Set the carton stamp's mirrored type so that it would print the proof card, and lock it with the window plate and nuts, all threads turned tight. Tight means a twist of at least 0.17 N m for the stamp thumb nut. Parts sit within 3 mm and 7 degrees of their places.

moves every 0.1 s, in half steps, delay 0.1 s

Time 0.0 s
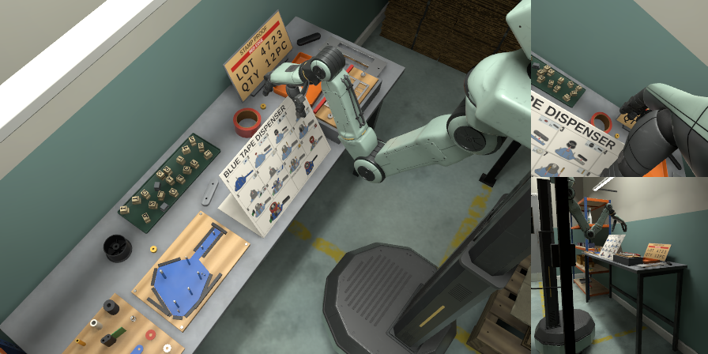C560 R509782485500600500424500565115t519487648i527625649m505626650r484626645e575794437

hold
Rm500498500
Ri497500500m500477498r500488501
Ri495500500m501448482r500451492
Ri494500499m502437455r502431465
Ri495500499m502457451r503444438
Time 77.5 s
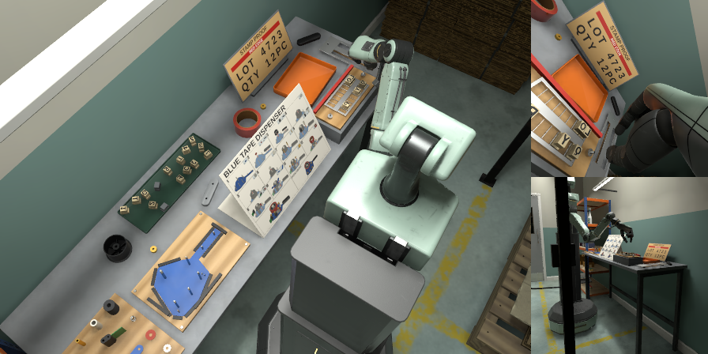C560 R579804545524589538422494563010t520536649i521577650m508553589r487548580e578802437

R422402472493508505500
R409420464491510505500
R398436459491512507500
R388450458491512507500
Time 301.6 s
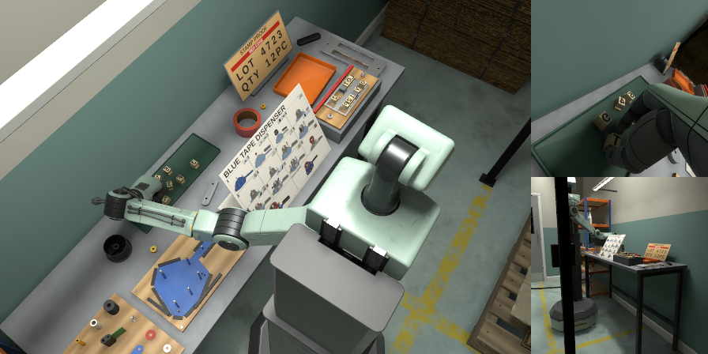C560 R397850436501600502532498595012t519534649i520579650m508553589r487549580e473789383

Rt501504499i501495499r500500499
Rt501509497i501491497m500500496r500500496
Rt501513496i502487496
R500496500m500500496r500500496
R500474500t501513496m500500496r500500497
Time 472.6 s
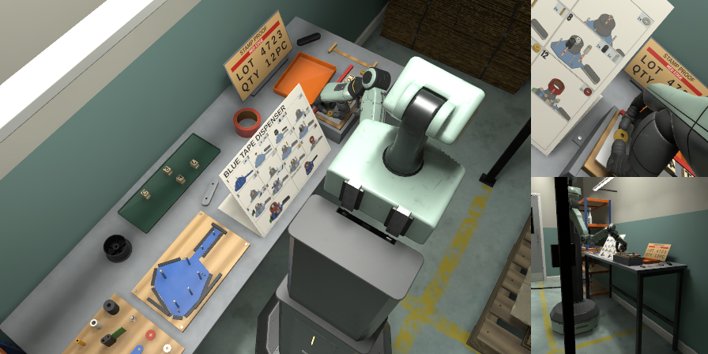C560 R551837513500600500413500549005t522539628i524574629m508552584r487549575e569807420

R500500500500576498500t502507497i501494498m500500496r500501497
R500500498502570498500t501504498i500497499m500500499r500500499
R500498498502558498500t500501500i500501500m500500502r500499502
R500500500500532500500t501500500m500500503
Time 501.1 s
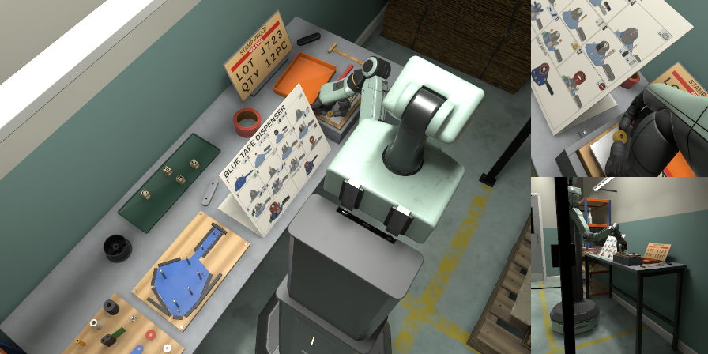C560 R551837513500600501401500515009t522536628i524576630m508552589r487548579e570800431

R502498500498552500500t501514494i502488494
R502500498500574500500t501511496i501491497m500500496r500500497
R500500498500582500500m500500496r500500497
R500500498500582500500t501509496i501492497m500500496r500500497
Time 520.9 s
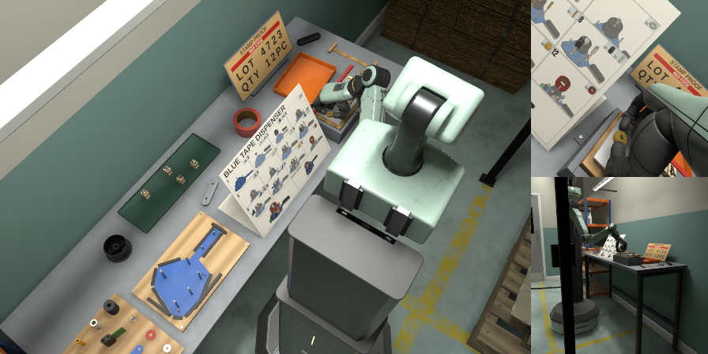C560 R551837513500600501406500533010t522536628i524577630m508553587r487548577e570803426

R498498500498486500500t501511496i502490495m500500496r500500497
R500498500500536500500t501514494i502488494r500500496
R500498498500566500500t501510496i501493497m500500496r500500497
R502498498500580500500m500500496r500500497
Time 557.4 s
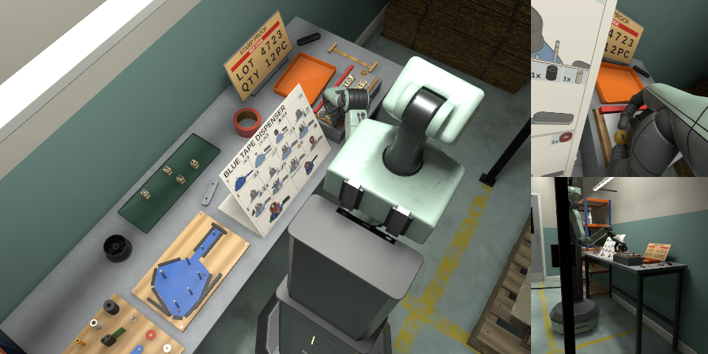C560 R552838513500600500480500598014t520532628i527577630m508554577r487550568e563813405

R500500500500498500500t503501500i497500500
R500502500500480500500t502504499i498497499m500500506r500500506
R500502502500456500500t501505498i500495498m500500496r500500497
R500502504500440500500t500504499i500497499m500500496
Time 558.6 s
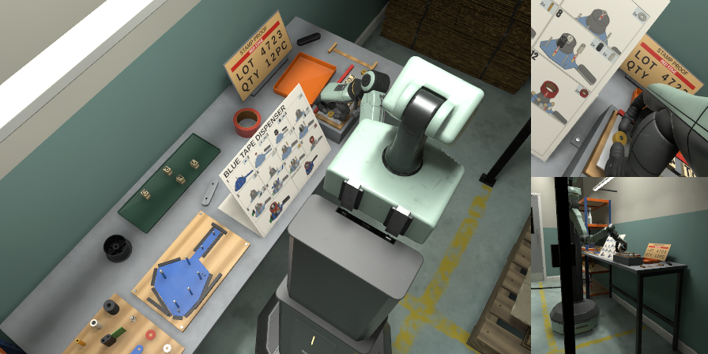C560 R551838514500600500417499556010t522534629i524573630m508552589r487548580e569807420

Ri500495500
Rt500506498i500496498m500500499r500500499
Rt501514495i501490495m500500497r500500497
Rt502520491i503484490m500500496r500500496
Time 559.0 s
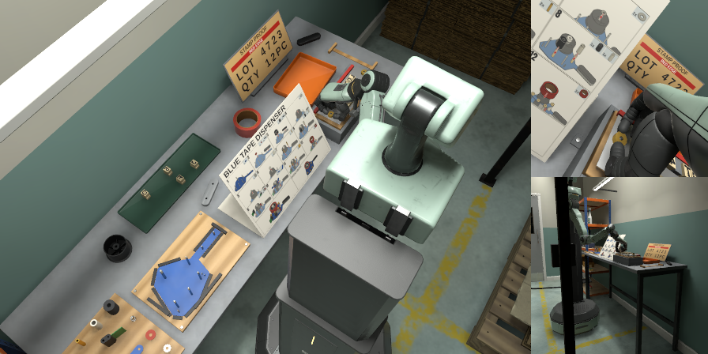C560 R551838514499600500418500557008t522534629i524570630m508552589r487548580e569807420

Rt503520490i504483489m500500496r500500496
R498502498500520498500t502521490i502481488m500500496r500500497
R500502498500546498500i501481489m500500496r500500497
R502502500500564500500m500500496r500500497
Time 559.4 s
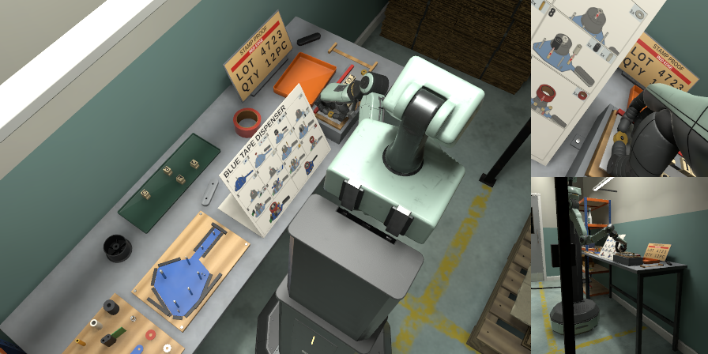C560 R551838513500600500424500565006t520537628i525571630m508552583r487548574e568808418

R504504500500572500500t506520490m500500496r500501497
R506504501500572498500m500500496r500501497
R506504501500566498500
R506504499500546498500t510520490m500501498r500501497
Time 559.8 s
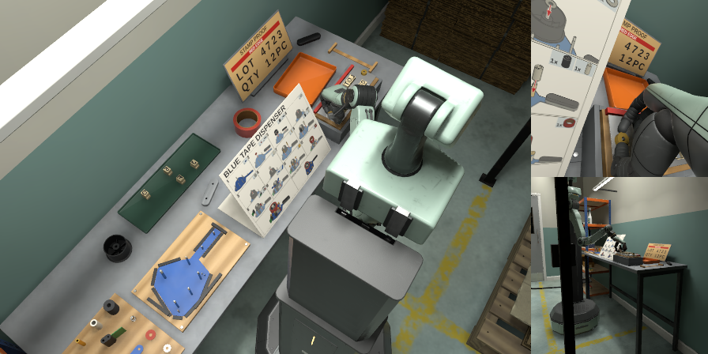C560 R551838513499600500465499594006t516537629i524571631m508552578r487549570e564812408

R508504499500524496500
hold
Rm500501499r499502499
hold
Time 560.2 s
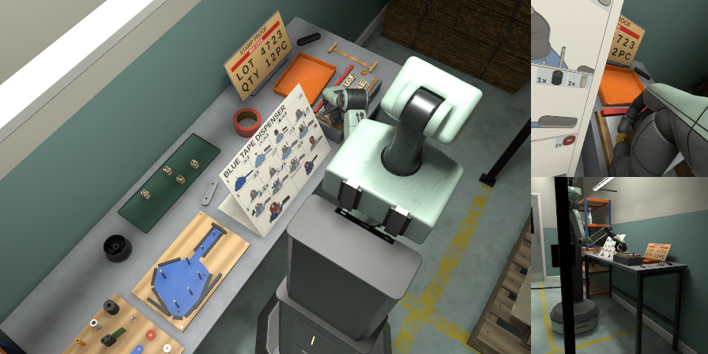C560 R551838513500600501479499598006t517537629i524571631m508554576r486551568e563813404

Rt505511496i502489495r500501500
Rt499500500i500499500m500499501r501498501
Rt500499500i500501500
hold
Rt500499500i499501500
R508504501t500498500i499501500
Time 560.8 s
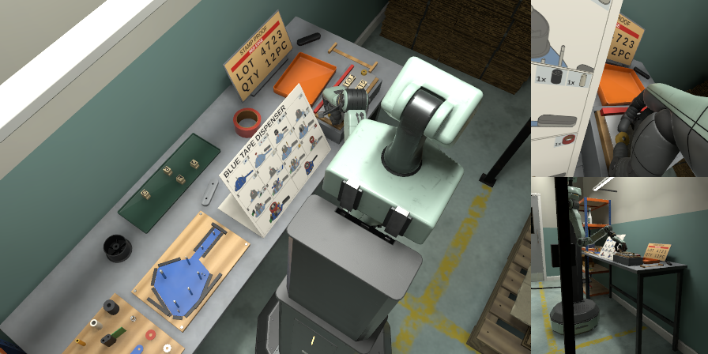C560 R551838513500600501480499598008t518536629i525573631m508553577r487550568e563813404

Rt500494500i499505500
Rt503495500i499508501m500499506r500499505
Rt504496500i499508501m500499508r500499507
Rt505498500i499506501m500499508r500499507
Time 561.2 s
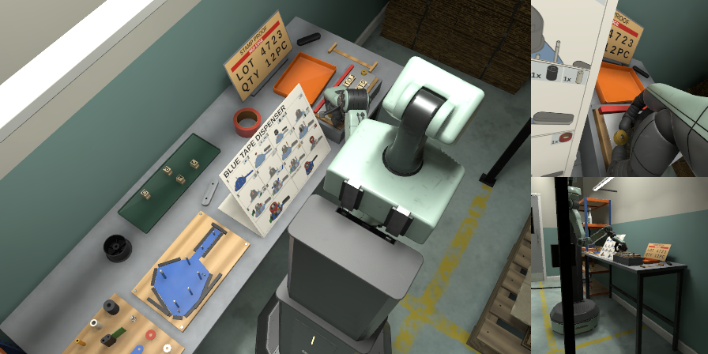C560 R552838513500600501480499598014t518531629i524576630m508553578r487549570e563813404

Rt503503500i500501501m500500507r500500507
Rt501503499i500498500
R500502502498488500500t500508498i501493498m500501500r499500500
R498502500498466500500t501512496i502488496m500500496r500500496
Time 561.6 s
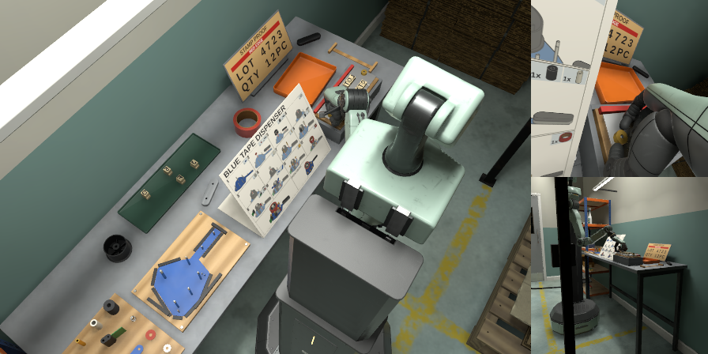C560 R552838513500600501479499598013t523532628i523578630m508552589r487549579e563813404

R498500502500446500500
R500500502500432502500t499497501i499505502m500500503r500500503
R498500504500428502500t498496502i499506502m500500503
R499500506500432500500t497496502i498507502m500500503
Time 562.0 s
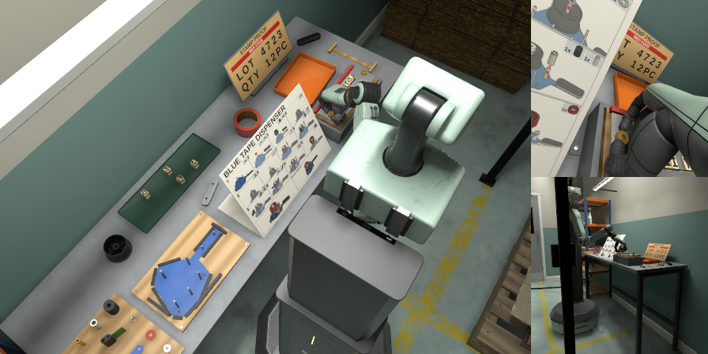C560 R552838513500600500440500580008t523536628i524575629m508552587r487548578e566811410

R500500504500446500500t499498501i500498502
R500502500498472502500i500496501
Rm500501501
R500502498500500500500i500495500
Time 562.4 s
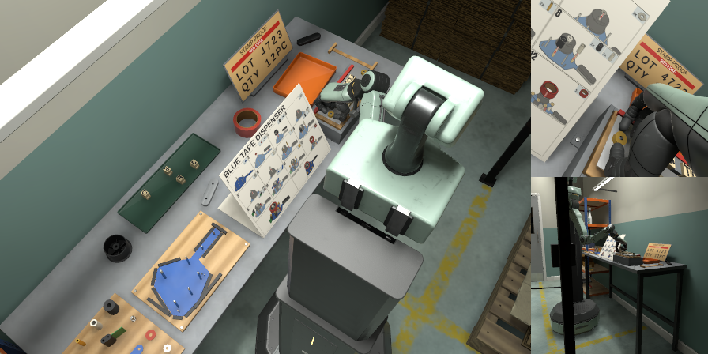C560 R551838514500600500418499557011t522533629i524575630m508552589r486549580e569807419

Rt500501500
Ri500495501
Rt501506498i501496498m500500499r500500499
Rt501514494i502489494m500499496r500500496
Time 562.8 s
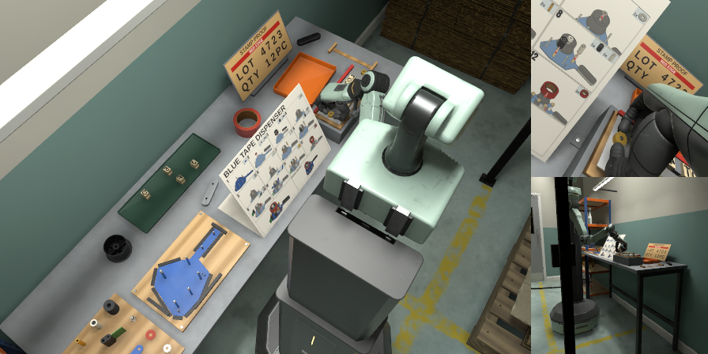C560 R551838514500600501418499557009t522534629i524571631m508553590r486549580e569807419

Rt502520490i503483489
R500502500t502517492i503485491m500500496r500500496
R498502500498510500500t501518491i501483489m500500496r500500497
R500502500498534498500m500500496r500500497
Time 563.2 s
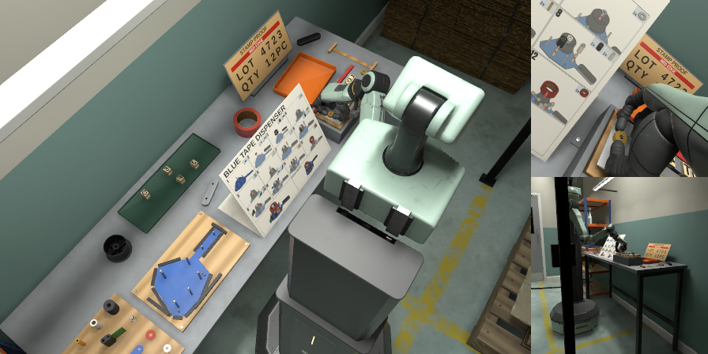C560 R551838513499600500418499558006t522537628i527571630m508552585r486549575e569807419

R504502502500556498500t504518491m500500496r500501497
R504502500500570500500i503483490m500500496r500501497
R506502501500574500500
R502502498500566500500t506517491i500483490m500500497r500501497
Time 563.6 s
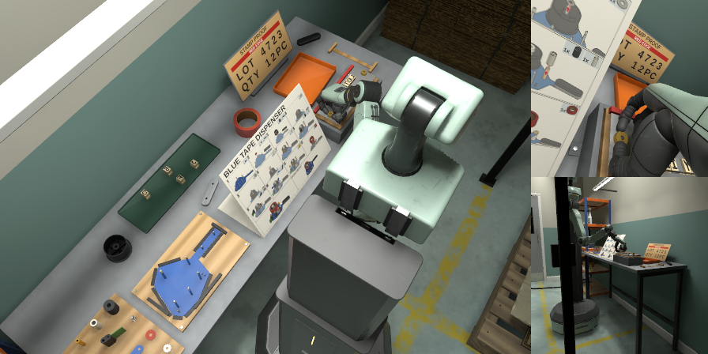C560 R552838513500600500450500587004t520538628i532570630m508552579r486550571e566811411

R498502496502554498500
R500500498502530498500t507516492m500501498r500501498
R502500502500510498500
R504502502t511515493i497483489m500502499r500501499
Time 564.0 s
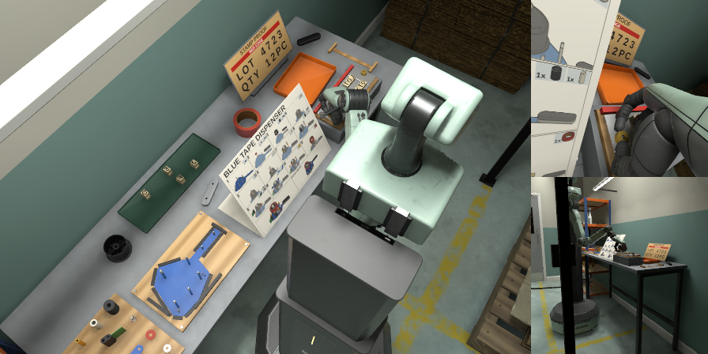C560 R551838513499600501479499598003t516539627i531570630m508553577r486551569e563813404

hold
hold
Rt502508497i500491495
Rt496500500i502500500m500499500
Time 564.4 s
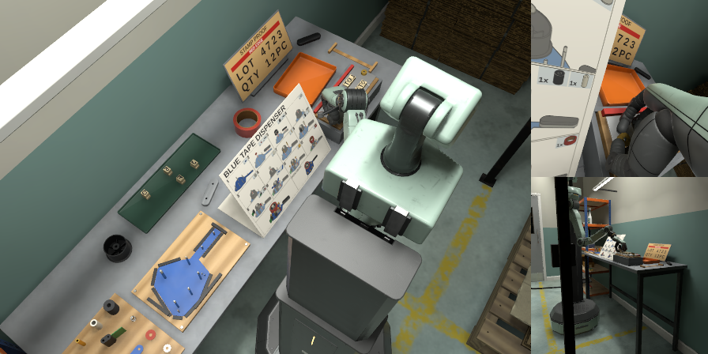C560 R550838513500600501479499598005t524538628i526570630m508554576r486552568e562813404

Rt496499500i502501501
Ri501502500
Rt498499499i501502500
Rt499498499i501502500
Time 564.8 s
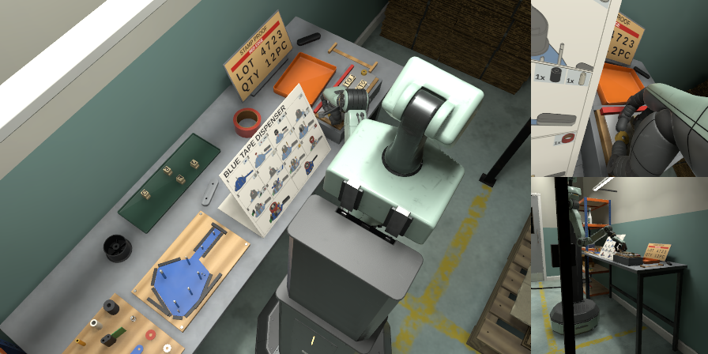C560 R552838513500600501480499598007t521537628i528572630m508554576r486552568e563813404

Rt499495500i501506501m500500501r500499501
Rt501491501i498512501m500499506r500498505
Rt502493501i495514501m500500507r500499506
Rt502498500i495511500m500500507r500499507
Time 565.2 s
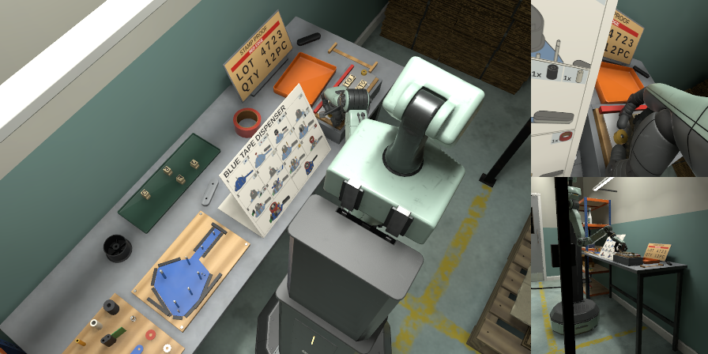C560 R552838513500600501480500598018t520529628i528580630m508553580r486550571e563813404

Rt501501500i496507500m500500507r500499506
Ri496503500m500499506r500499505
Ri495502501r500499503
Ri496501501
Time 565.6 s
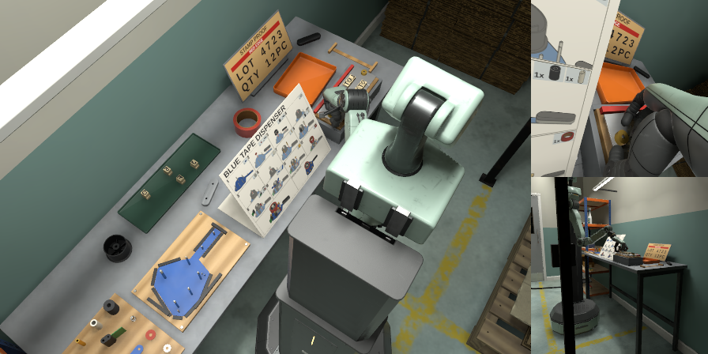C560 R552838513500600501480500598021t522529628i523586629m508552588r486549578e563813404

Ri497500501r500500501
Ri497499501
hold
Ri497499501
Ri497499501
Ri497499501
Ri497499500
Ri497499500
R502500500i497499500
R502494500
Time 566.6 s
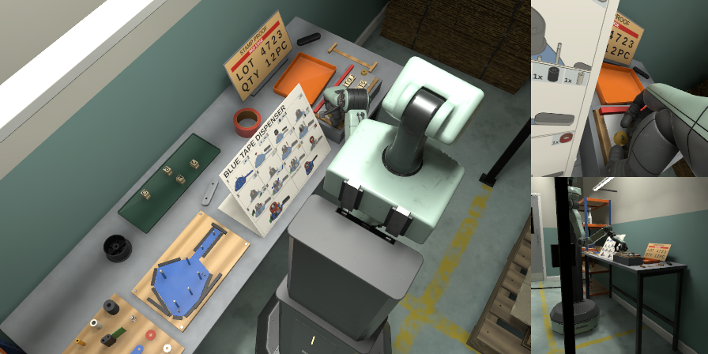C560 R552838513500600501480499598019t522529628i522584631m508552589r486549580e563813404

R502484500i497499500
R500476500i499499499
R498468500i500499499
R498460500
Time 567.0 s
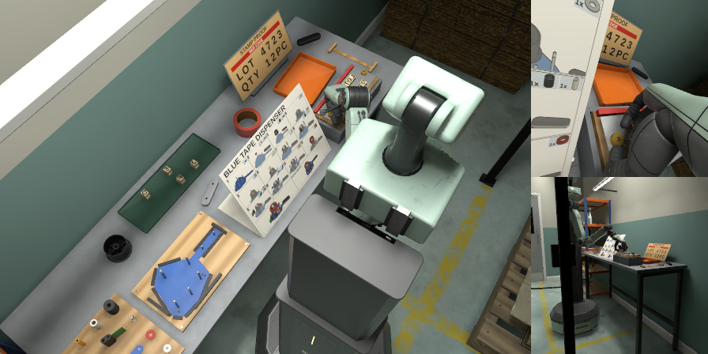C560 R552835513500600501480500598019t522529628i522583631m508552589r486549580e563813406

R500466500
R500484500
R500496500
hold
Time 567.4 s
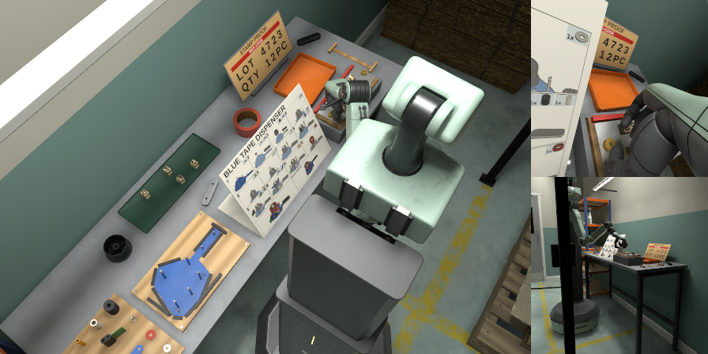C560 R552828513500600500480500598019t522529628i523583630m508552589r486549580e563812408

hold
B503500500
B512500500
B524500500
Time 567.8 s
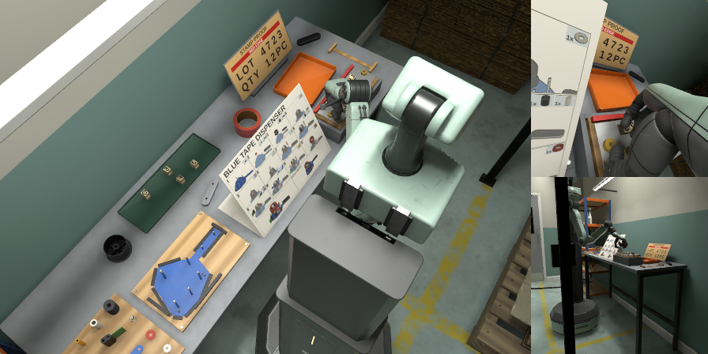C560 R552828513500600500480500598019t522529628i523583630m508552589r486549580e563812409

B535500500
B544500500
B551500501
B554500501
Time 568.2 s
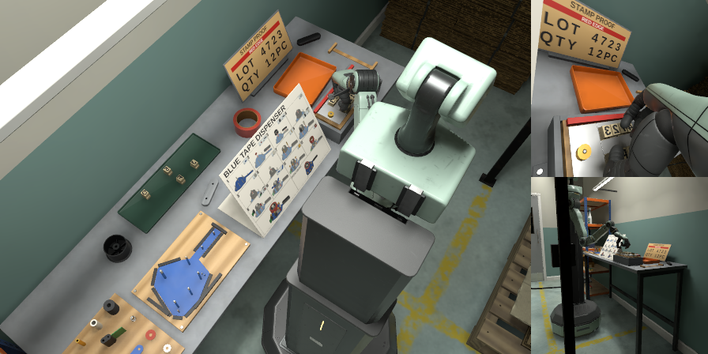C560 R561828525500600501480500598019t522529628i523583630m508552589r486549580e571812421

B552500500
B548500500
B541500500
B531500500
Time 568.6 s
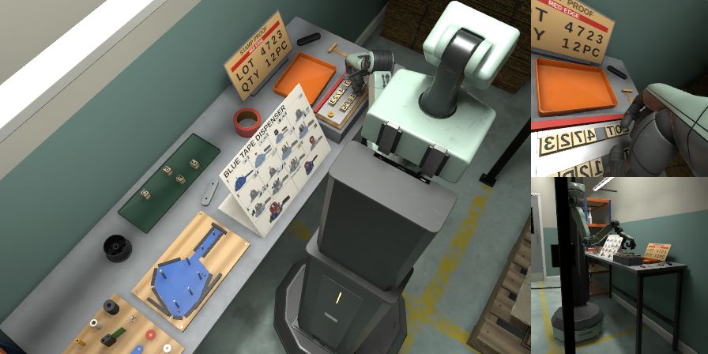C560 R574828544500600500480500598019t522529628i523583630m508552589r486549580e584812440

B519500499
B508500500
hold
hold
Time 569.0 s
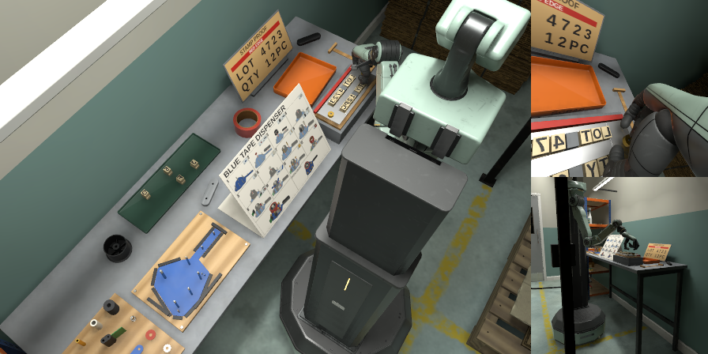C560 R579828552500600500480500598019t522529628i523583630m508552589r486549580e590812448

hold
hold
R504502504500486500500
R505502509500468500500
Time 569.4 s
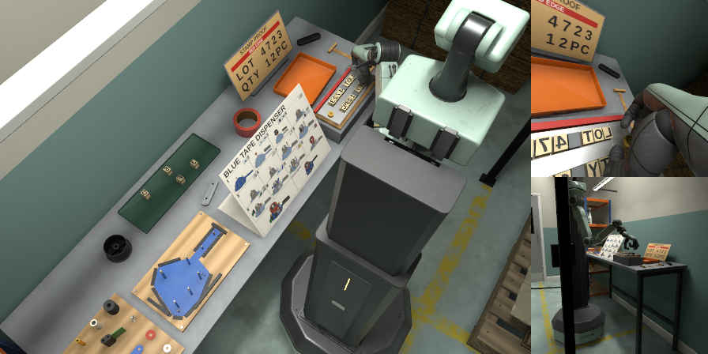C560 R579828552500600500480500598019t522529628i523583630m508552589r486549580e589812447

R509504513500450500500
R514506518500436500500
R516508520500430502500
R516508520500428502500
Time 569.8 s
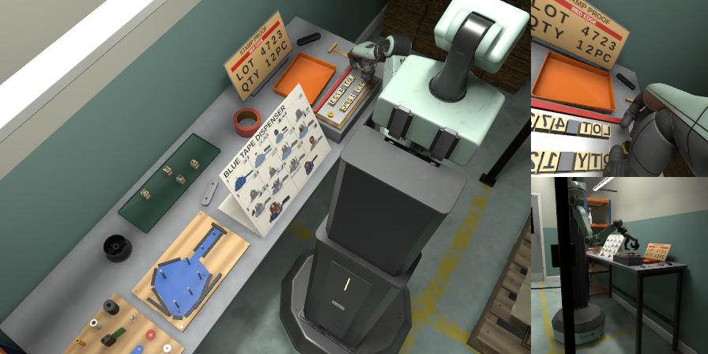C560 R581829554501600500447500585019t522529628i523583630m508552589r486549580e593809454

R514508520500426500500
R514506520498428500500
R512506517498436500500
R510508515500446500500
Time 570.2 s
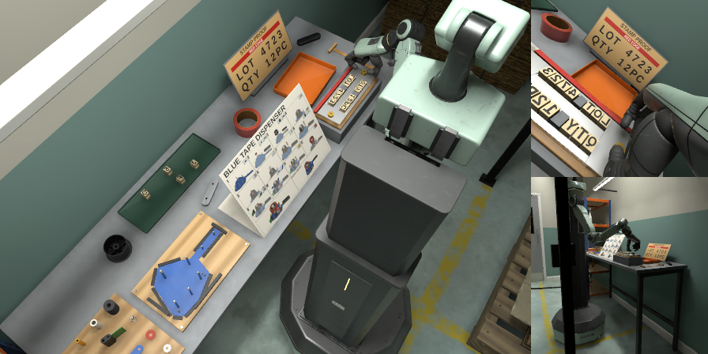C560 R584831559500600500410500543019t522529628i523583630m508552589r486549580e599800470

R507514509500464500500
R504516504500480502500
R502510500
hold
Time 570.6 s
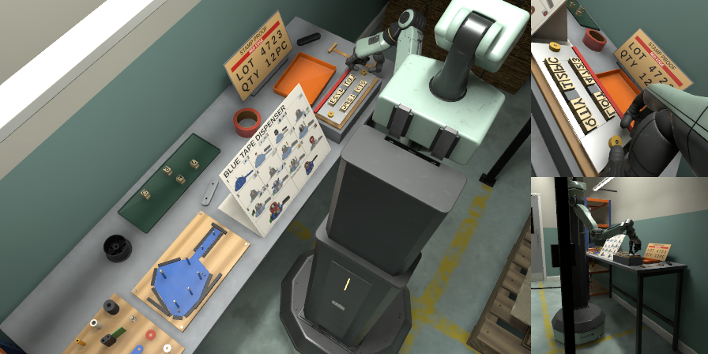C560 R585834561499600500401499514019t522529628i523583630m508552589r486549580e601793479

R500502500
hold
R500500500
hold
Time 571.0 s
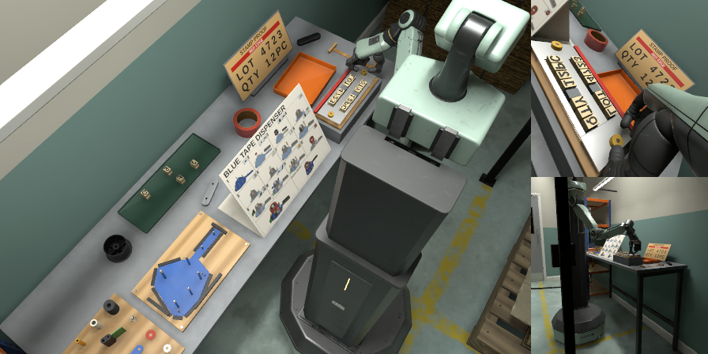C560 R585835561499600500401499514019t522529628i523583630m508552589r486549580e602793479

hold
R502506498
R502512498500500498500
R502514498
R502512500
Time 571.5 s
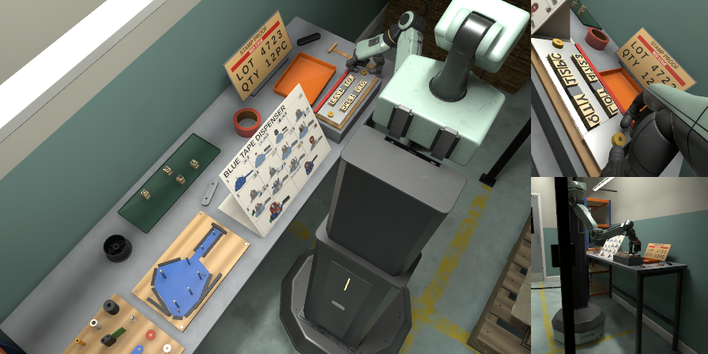C560 R586836561500600500401500514019t522529628i523583630m508552589r486549580e602793478

R502508500
R500504500t500501500i500498500
Rt500505500i500496500
hold
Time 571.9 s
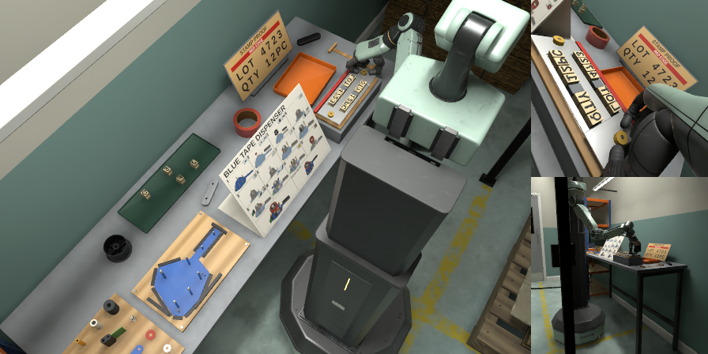C560 R586838561500600500401500514018t522530628i523581630m508552589r486549580e601793478

Ri500496501
Rt500502500i500496501
Ri500496501
Rt500502500i500496500
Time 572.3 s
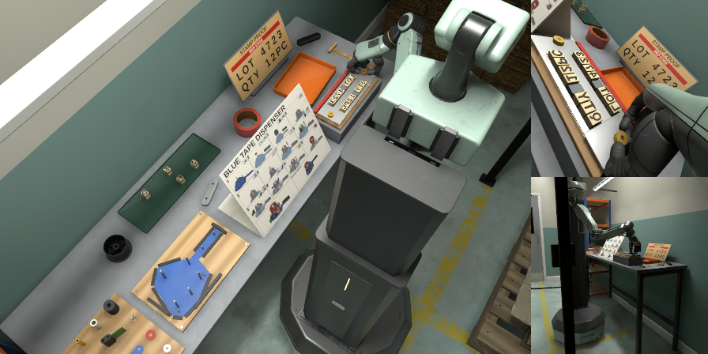C560 R586838561500600500401500514010t522535629i524576630m508552589r486549580e601793478

Rt500503500i500496500
Rt500498500i500496500
Rt501502499i501498499
Rt502511495i502491495m500500497r500500497
Rt502519492i503485492m500500496r500500496
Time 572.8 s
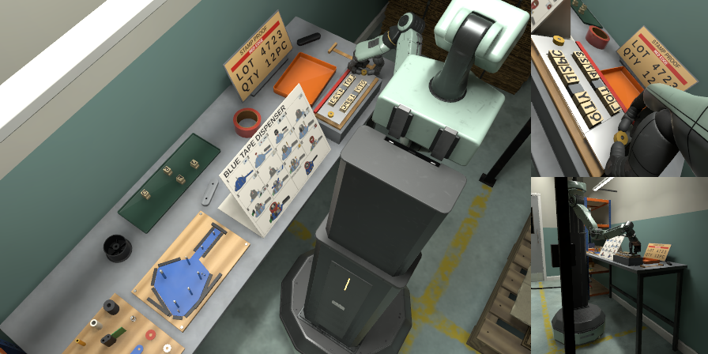C560 R586838561500600500401500514007t522536628i524572630m508552589r486549580e601793478

R502502498500504500500t502519491i503483491m500500496
R502502500500526500500t502520491i503482491m500500496r500500497
R502502500500550500500m500500496r500500497
R502502500500568500500i503482490m500500496r500500497
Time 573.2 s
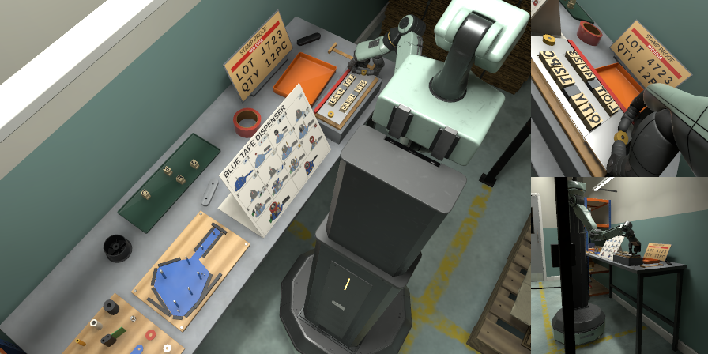C560 R586838561500600500404500528006t521538628i525572630m508552583r486549575e601795476

R502502500500578500500m500500496r500501497
R502502500500572500500
R502502500500558500500t506519490m500501497r500501497
R502502500500534498500
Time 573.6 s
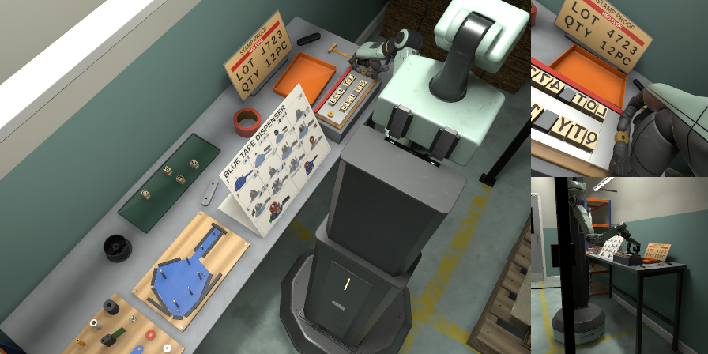C560 R586838561499600499427500569005t519538628i526572630m508552579r486550572e598804463

Rt507519491m500501498r500501497
hold
R502502500500502500500
hold
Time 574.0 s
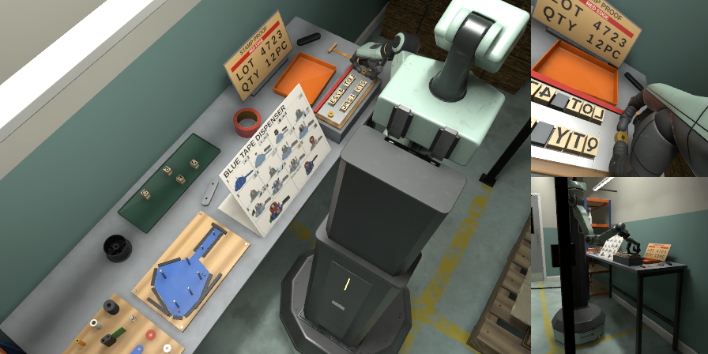C560 R586838561500600500438500578005t519538628i526572630m508553576r486551568e597806459

Rt506514493i501486492r500501500
Rt502505498i500495498
Rt500499500i499500500r500499500
R500502500i500501500r500499500
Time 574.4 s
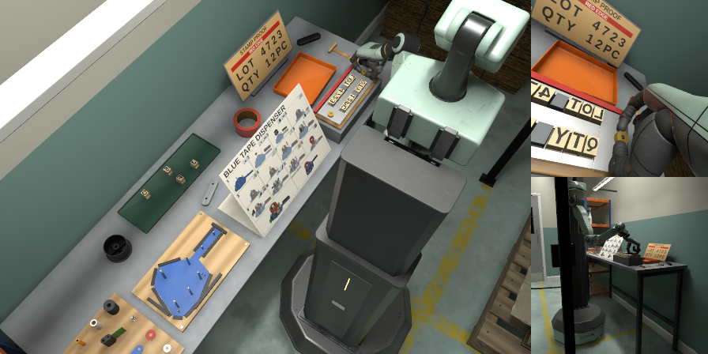C560 R586838561499600500438500579006t519538628i526572630m508554576r486551568e597806459

Rt500499500i500501500
Rt500499500i500501500
Rt500497500i500503500
Rt500496500i500505500
Rt500496500
Ri500503501
